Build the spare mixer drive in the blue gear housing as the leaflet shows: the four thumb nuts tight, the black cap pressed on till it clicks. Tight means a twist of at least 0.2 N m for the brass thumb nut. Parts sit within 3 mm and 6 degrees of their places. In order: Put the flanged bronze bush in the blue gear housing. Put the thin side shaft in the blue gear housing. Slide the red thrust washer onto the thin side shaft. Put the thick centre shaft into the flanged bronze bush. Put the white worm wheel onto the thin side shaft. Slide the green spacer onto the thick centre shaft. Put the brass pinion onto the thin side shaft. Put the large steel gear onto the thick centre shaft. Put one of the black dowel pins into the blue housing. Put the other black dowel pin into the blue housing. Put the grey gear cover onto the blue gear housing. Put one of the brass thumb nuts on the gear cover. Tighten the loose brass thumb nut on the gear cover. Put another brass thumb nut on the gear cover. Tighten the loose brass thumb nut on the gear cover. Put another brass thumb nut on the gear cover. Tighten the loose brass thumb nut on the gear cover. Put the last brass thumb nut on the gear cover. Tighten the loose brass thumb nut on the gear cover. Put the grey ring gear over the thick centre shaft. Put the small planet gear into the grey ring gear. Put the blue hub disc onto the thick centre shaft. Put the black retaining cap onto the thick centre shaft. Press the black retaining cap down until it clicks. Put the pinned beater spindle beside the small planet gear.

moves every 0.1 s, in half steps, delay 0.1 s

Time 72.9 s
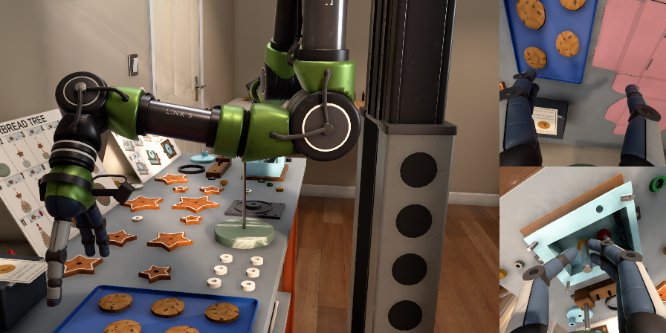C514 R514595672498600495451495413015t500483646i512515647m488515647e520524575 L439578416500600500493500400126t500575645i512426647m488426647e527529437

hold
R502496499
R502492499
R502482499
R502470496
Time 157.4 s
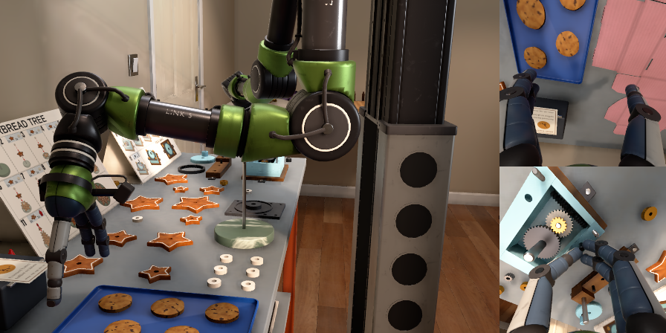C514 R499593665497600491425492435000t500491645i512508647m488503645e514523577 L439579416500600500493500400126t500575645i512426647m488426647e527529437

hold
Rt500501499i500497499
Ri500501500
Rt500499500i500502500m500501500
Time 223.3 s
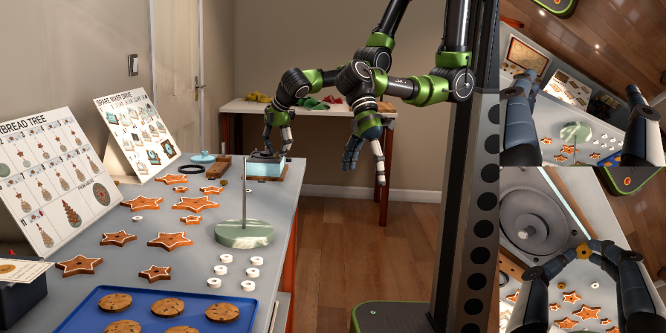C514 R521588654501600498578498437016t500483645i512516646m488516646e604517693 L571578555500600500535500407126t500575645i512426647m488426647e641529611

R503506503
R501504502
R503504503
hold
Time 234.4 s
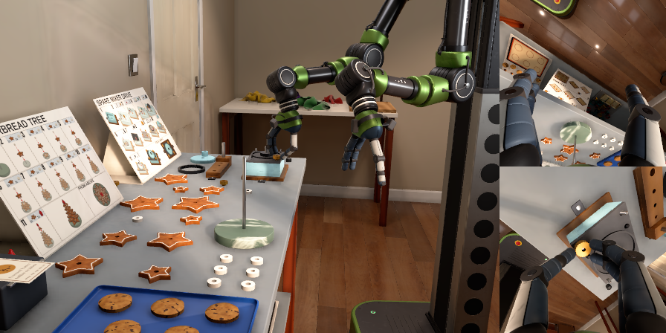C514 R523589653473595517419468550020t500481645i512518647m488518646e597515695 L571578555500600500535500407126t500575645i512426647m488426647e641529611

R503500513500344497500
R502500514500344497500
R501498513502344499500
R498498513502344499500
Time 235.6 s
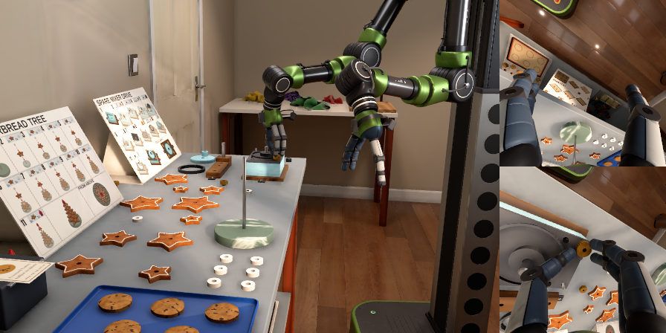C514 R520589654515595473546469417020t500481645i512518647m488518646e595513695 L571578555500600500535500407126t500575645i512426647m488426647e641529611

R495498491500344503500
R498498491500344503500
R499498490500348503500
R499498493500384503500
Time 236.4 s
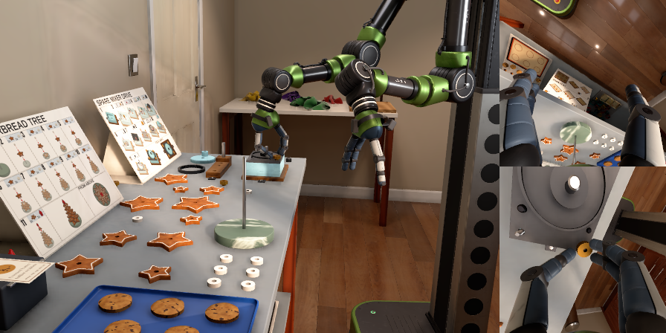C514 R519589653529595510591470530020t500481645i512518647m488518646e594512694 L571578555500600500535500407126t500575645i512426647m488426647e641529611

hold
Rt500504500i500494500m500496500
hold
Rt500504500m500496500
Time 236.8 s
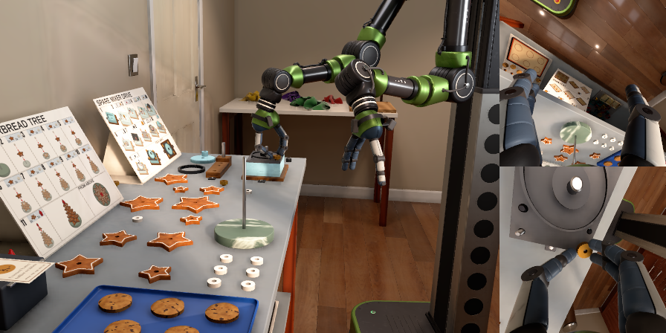C514 R519589653529595510590470531016t500483645i512515647m488517646e594512694 L571578555500600500535500407126t500575645i512426647m488426647e641529611

Rt500504500i500499499m500496500
Rt500499500m500495500
Rt500501499i500497499m500499499
Rt500506497i500494498m500496498
Rt500510496i500491497m500493497
R501500502500510500500
R501500504500536500500
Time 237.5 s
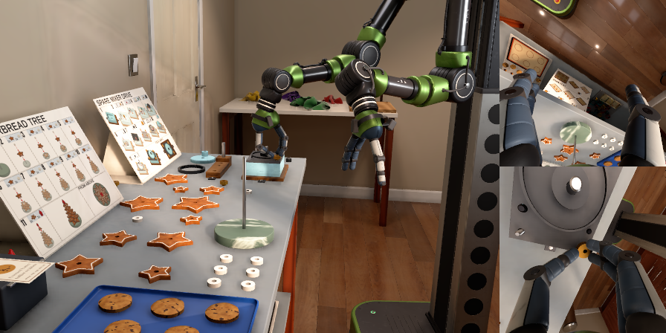C514 R519589653529595510590470530011t500486644i512514647m488515647e594512694 L571578555500600500535500407126t500575645i512426647m488426647e641529611

R501498507500568500500t500509497i500491497m500492497
R504498510500604500500i500490497
R505498512500632500500
R506500513501648502500
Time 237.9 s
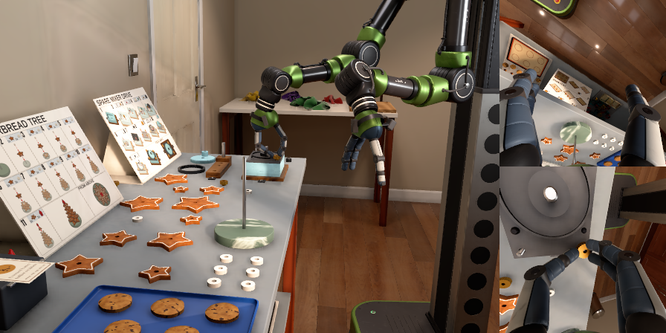C514 R520589654531595498595469493011t500486645i512513647m488515647e594512694 L571578555500600500535500407126t500575645i512426647m488426647e641529611

R509500513501654502500
R511500512501656502500
R512500511501656502500
R512500508503656500500
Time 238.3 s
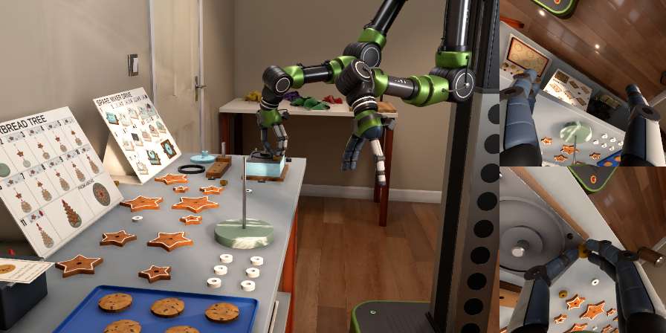C514 R521589655518595475557469424011t500486645i512513647m488515647e595514695 L571578555500600500535500407126t500575645i512426647m488426647e641529612

R512498505503656500500
R513498502502656499500
R513498499502656499500
R511498498502656499500
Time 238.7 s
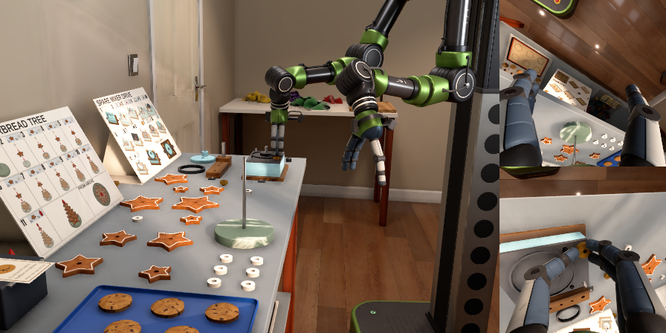C514 R522589655492595470478469408010t500486645i512513647m488515647e597515696 L571578555500600500536500407126t500575645i512426647m488426647e641529611

R512498495502656499500
R509498495502656499500
R508498493499658498500
R503498492499658498500
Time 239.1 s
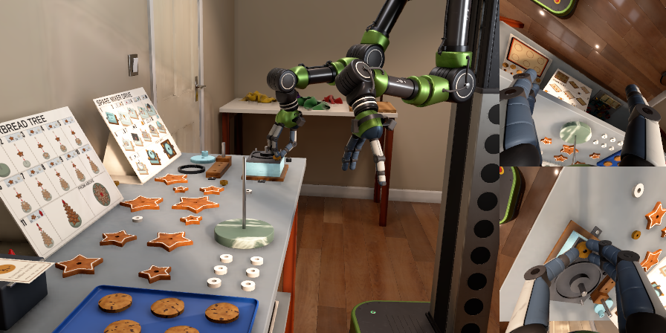C514 R523589654472595487415469457010t500486645i512513647m488515647e598515696 L571578555500600500536500407126t500575645i512426647m488426647e641529611

R503498492499658498500
R501498492499658498500
R496498493499658498500
R495498494497658500500
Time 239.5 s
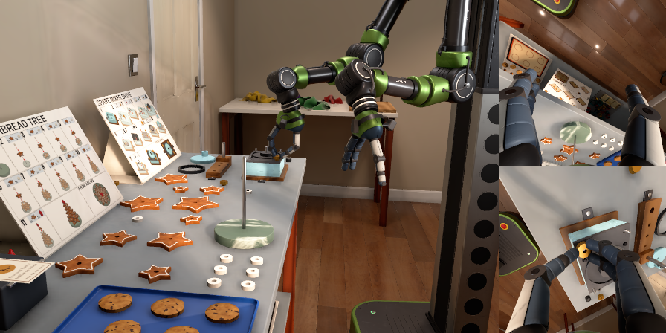C514 R523589652472595513413469537010t500486645i512513647m488514647e597514694 L571579555500600500536500407126t500575645i512426647m488426647e641529611

R493498495497658500500
R493498498498658501500
R492498499498658501500
R491498502497658503500
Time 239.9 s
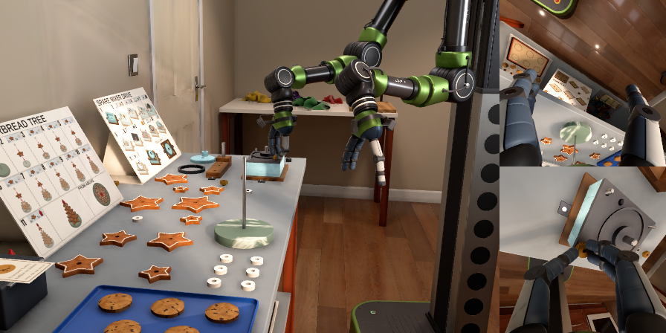C514 R521589652492595531473468591010t500485645i512512647m488514646e595513693 L571579555500600500535500407126t500575645i512426647m488426647e641529611

R491498505497658503500
R492498507498656504500
R492498507498638504500
R495498504498594504500
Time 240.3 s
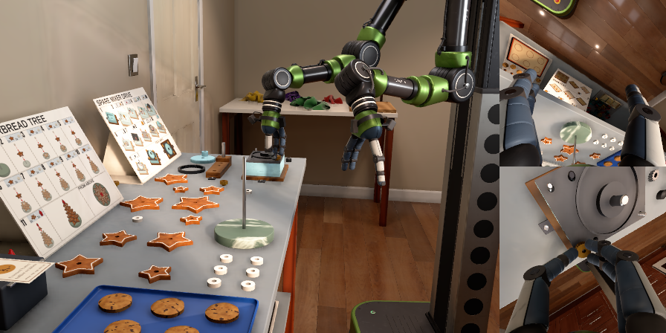C514 R520589652518595526553468579011t500485645i512512647m488513646e594512693 L571578555500600500535500407126t500575645i512426647m488426647e641529612

hold
hold
hold
hold
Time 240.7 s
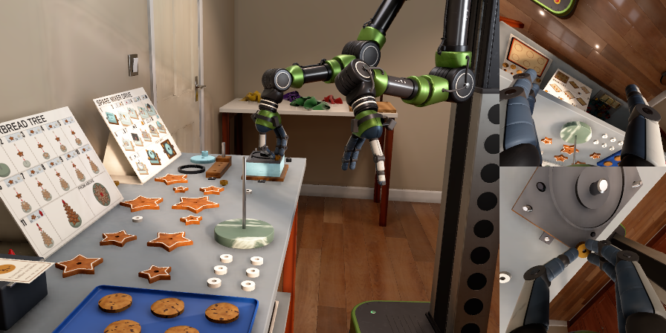C514 R520589652524595519574470560011t500485645i512512647m488514646e594512694 L571578555500600500535500406126t500575645i512426647m488426647e641529612

Rt500511496i500492497m500494498
Rt500510496i500491496m500493497
R501500502t500507497i500494497m500495498
Rt500501499i500499498m500499499
Rt500496500i500504499m500503500
Rt500495501i500505500m500504500
R501498502500500500500i500505500
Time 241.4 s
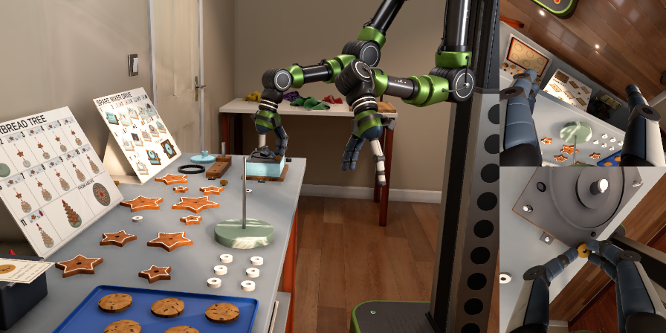C514 R520589652524595519574470559013t500484645i512514646m488515646e594512693 L571578555500600500536500407126t500575645i512426647m488426647e641529612

R501498502500498500500i500503500
R503498500500478500500i500501500
R504498499500450500500
R509498498500412500500
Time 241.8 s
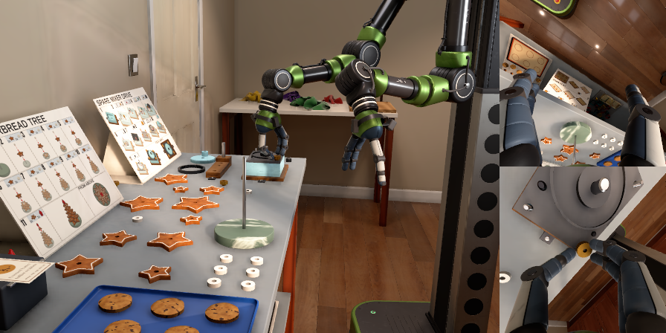C514 R520589652523595520573469561020t500481646i512518646m488518646e594512693 L571578555500600500536500407126t500575645i512426647m488426647e641529611

R513498497500380500500
R514498498500360500500
R514498498497350500500
R513498499497344500500
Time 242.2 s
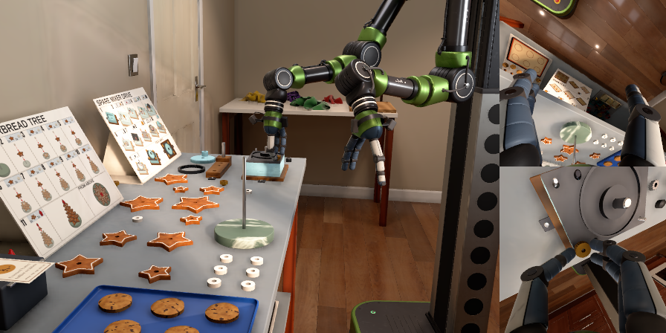C514 R521589652509595530527468591021t500481646i512518647m488518646e595513693 L571578555500600500535500407126t500575645i512426647m488426647e641529611

R513500502499344498500
R512500505499342498500
R512498508499344498500
R511498509499344498500
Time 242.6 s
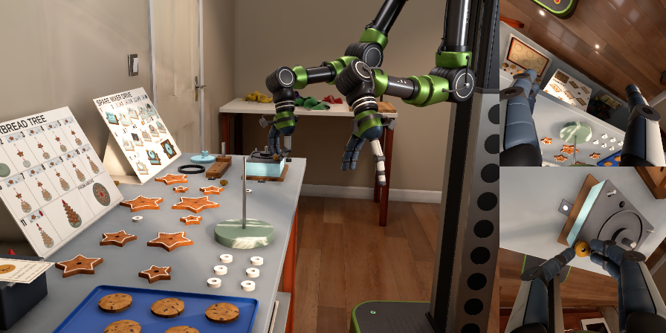C514 R522589652483595526448468580021t500480646i512518647m488518646e596514694 L571578555500600500535500407126t500575645i512426647m488426647e641529611

R509498511500344497500
R505498512500344497500
R503498513500344497500
R502500514500344497500
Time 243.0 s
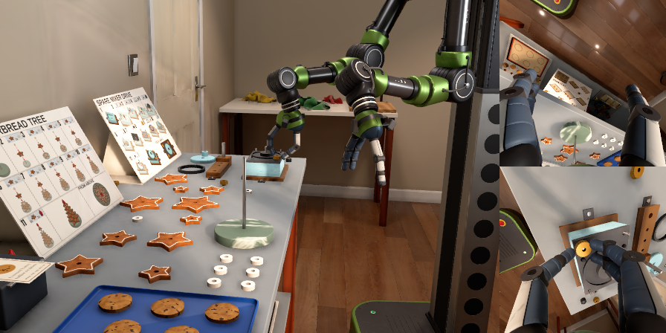C514 R523589653469595504406469511021t500480646i512518647m488518646e598515695 L571578555500600500535500407126t500575645i512426647m488426647e641529611

R501500513502344499500
R498500513502344499500
R496498511502344499500
R494498508503344500500
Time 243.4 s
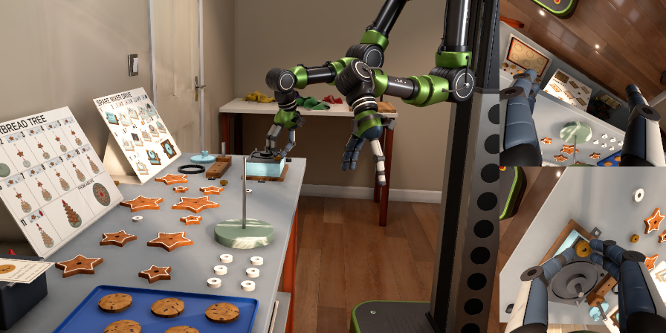C514 R522589654477595478431469435021t500480646i512518647m488518646e597515696 L571578555500600500535500407126t500575645i512426647m488426647e641529611

R492498507503344500500
R490498504503342500500
R490498501501342502500
R492498499501342502500
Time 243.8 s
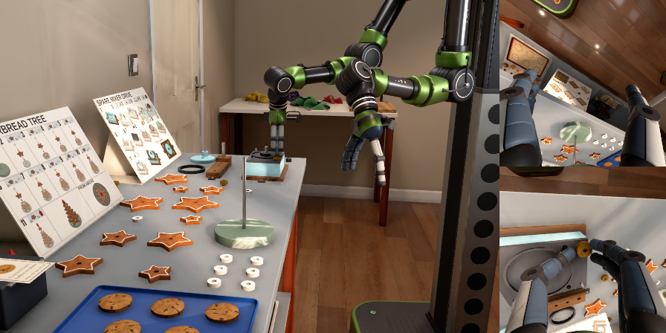C514 R521589655502595469506469405021t500480646i512518647m488518646e596514696 L571578555500600500535500407126t500575645i512426647m488426647e641529611

R493498498501344502500
R493498495501344502500
R495498491500344503500
R496498490500344503500
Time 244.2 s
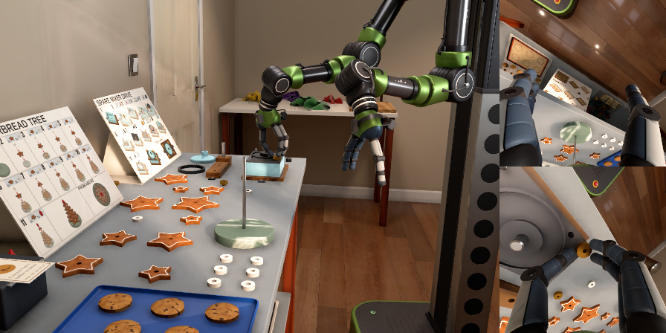C514 R520589654526595482577469444021t500480646i512518647m488518646e594513695 L571578555500600500535500407126t500575645i512426647m488426647e641529611

R499498490500348503500
R499498493500384503500
R499498498500430503500
hold
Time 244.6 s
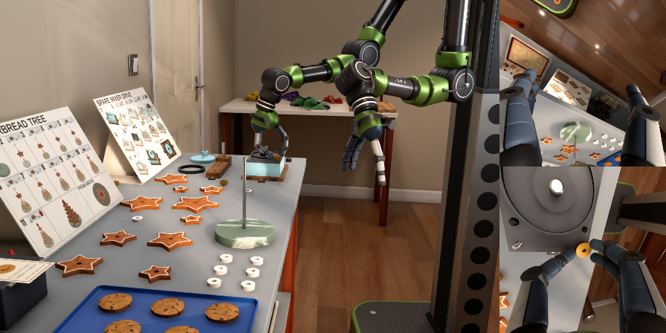C514 R520589653531595506593469518021t500480646i512518647m488518646e593512693 L571578555500600500535500407126t500575645i512426647m488426647e641529611

R501498504498490501500
hold
hold
hold
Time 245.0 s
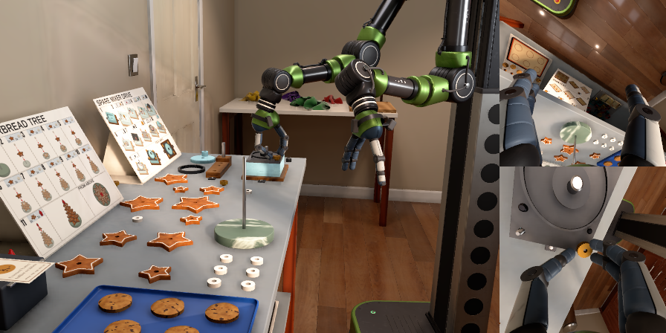C514 R519589653529595510590470531021t500480646i512518647m488518646e594512694 L571578555500600500535500407126t500575645i512426647m488426647e641529611

Rt500505500i500495500m500495500
hold
R503500500t500505500i500495500
Rt500506500i500495500m500499500
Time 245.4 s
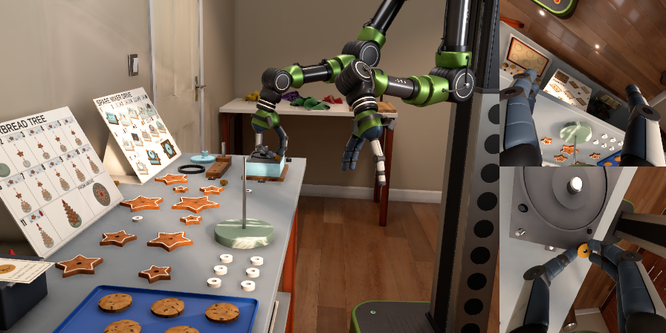C514 R519589653529595510590470531014t500484646i512514647m488516647e594512694 L571578555500600500535500407126t500575645i512426647m488426647e641529611

Rt500501500i500498500
Rt500504498i500497499m500496499
R504500502t500508496i500493497m500492497
Rt500511495i500491496m500490496
R503500503500510500500
R502500506500536500500
R502500509500568500500
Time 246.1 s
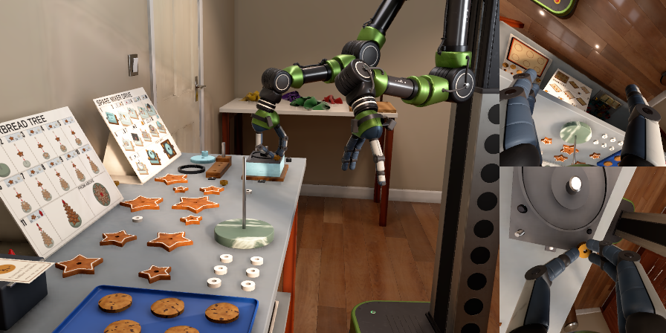C514 R519589653529595509591470528011t500486645i512513647m488515647e594512694 L571578555500600500535500407126t500575645i512426647m488426647e641529611

R504500510500604500500
R505498512500632500500
R506498513500648500500
R509498513501654502500
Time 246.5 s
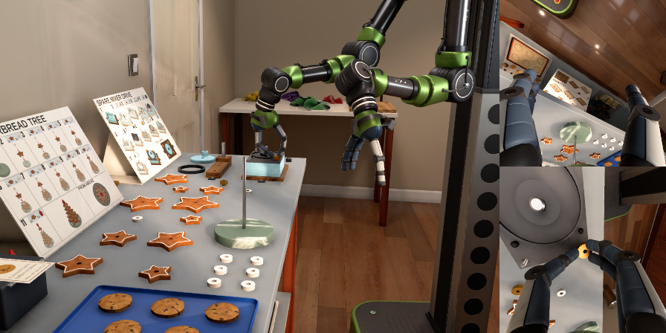C514 R520589654530595491591469474011t500486645i512513646m488515647e594512694 L571578555500600500535500407126t500575645i512426647m488426647e641529611

R511498512501656502500
R512498511501656502500
R514498507503656500500
R514498504503656500500
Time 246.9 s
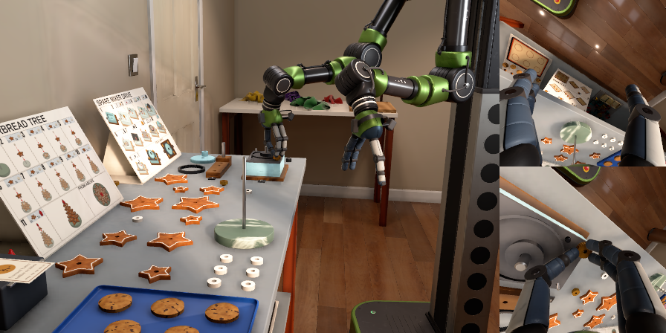C514 R521589655512595471539468414011t500486645i512513646m488515647e596514696 L571578555500600500535500407126t500575645i512426647m488426647e641529612

R513498502502656499500
R513498499502656499500
R511498498502656499500
R512498495502656499500
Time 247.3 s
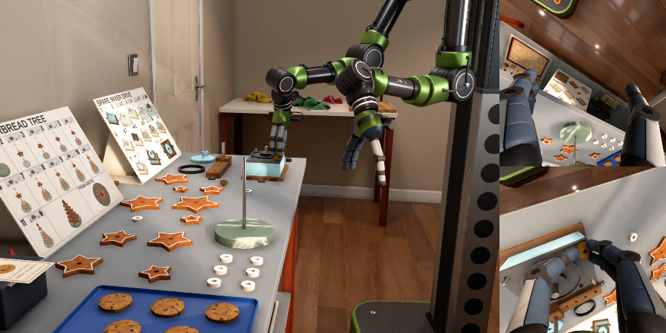C514 R522589655486595472459469414011t500486645i512513646m488515647e598515696 L571578555500600500536500407126t500575645i512426647m488426647e641529611

R509498495500658497500
R506498492500658497500
R503498492499658498500
R502498493499656498500
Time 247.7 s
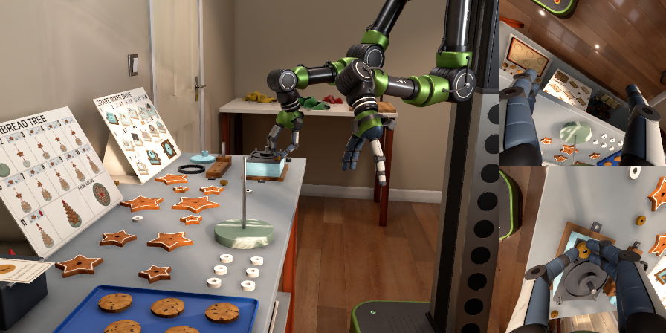C514 R523589653470595493408469477011t500486645i512513647m488515647e598515695 L571578555500600500536500407126t500575645i512426647m488426647e641529611

R499498493499656498500
R496498493497658500500
R495498494497658500500
R493498495497658500500
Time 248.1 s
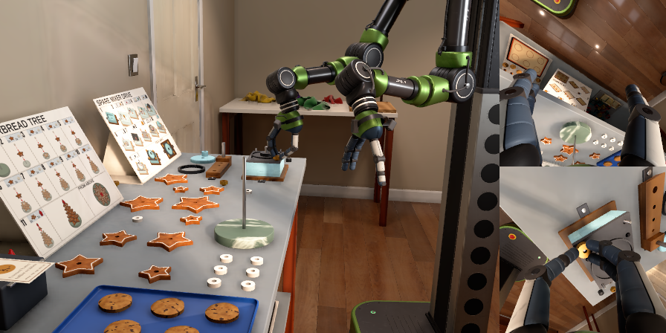C514 R522589652475595519423469555011t500486645i512513646m488515647e597514694 L571579555500600500536500407126t500575645i512426647m488426647e641529611

R493498498497658500500
R492498499498658501500
R491498502498658501500
R491498505500658503500
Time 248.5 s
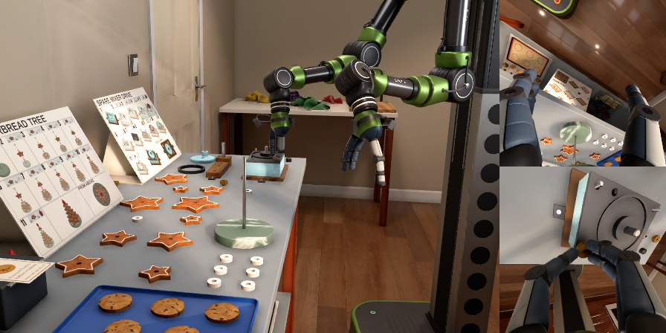C514 R521589651499595531493469595011t500486645i512513646m488514647e595513693 L571579555500600500535500407126t500575645i512426647m488426647e641529612

R491498508498658504500
R494498508498640504500
R497498505498594504500i500494497m500493497
hold
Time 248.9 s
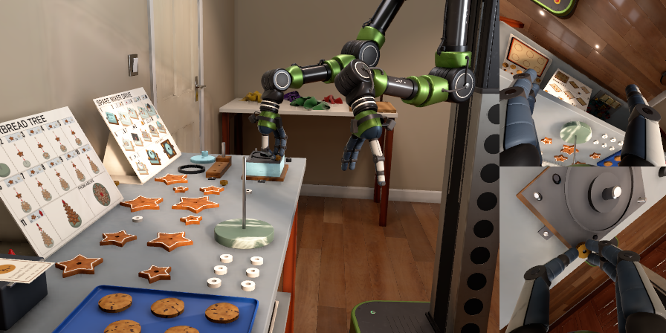C514 R520589652522595522565469569011t500485645i512512646m488514647e593512693 L571578555500600500535500406126t500575645i512426647m488426647e641529612

hold
hold
hold
hold
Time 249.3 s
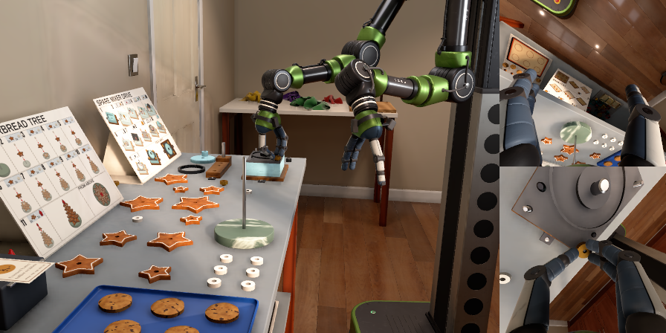C514 R520589652524595519574469560011t500486645i512513646m488515647e594512693 L571578555500600500535500406126t500575645i512426647m488426647e641529612

Ri500492497m500491497
Rt500508497i500494498m500493498
Rt500502499i500500499m500498499
Rt500496500i500504500m500502500
Rt500495500i500505500m500503500
Ri500505500m500504500
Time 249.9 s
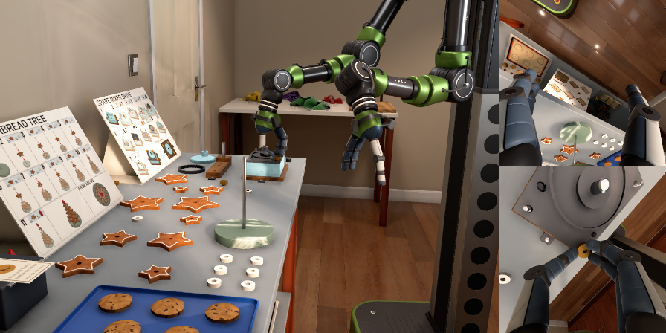C514 R520589652524595519574469559013t500484645i512514646m488515646e594512693 L571578555500600500535500407126t500575645i512426647m488426647e641529612

Ri500503500m500502500
R501498502500478500500i500501500
R503498500500450500500
R507498499500412500500
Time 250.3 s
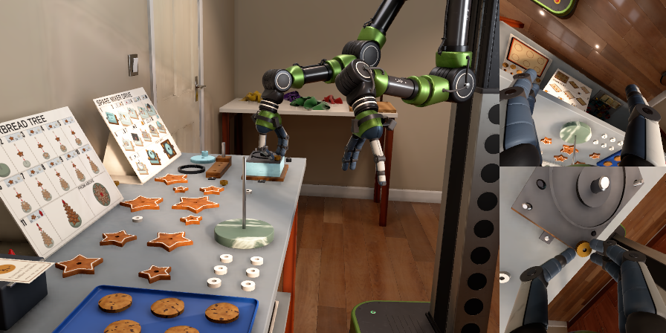C514 R520589652523595520573469561020t500481645i512519646m488518647e594512693 L571578555500600500536500407126t500575645i512426647m488426647e641529611

R511498498500380500500
R513500497500360500500
R514498498497350500500
R513498499497346500500
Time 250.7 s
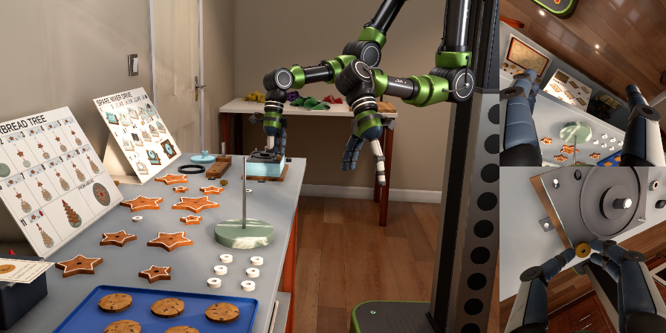C514 R521589652509595530527468591021t500480645i512519646m488518647e595513693 L571578555500600500535500407126t500575645i512426647m488426647e641529611

R513498502497344500500
R512500505499342498500
R514500507499342498500
R511498509500344497500
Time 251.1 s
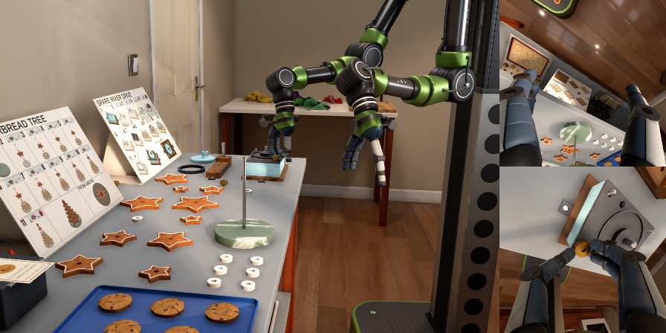C514 R522589652483595526448469580021t500480645i512519646m488518647e596514694 L571578555500600500535500407126t500575645i512426647m488426647e641529611

R509498511500344497500
R505498512500344497500
R503498513500344497500
R502498514500344497500
